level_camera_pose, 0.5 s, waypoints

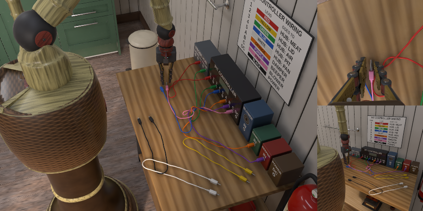R 11 1051 1222, 0 100 -1, 100 0 3, 18. Base. Camera 1088, -2 71 70, 100 3 0
R503763556500600499600500503018 B500500500

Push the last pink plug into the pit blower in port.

R503766555500600500600500503018
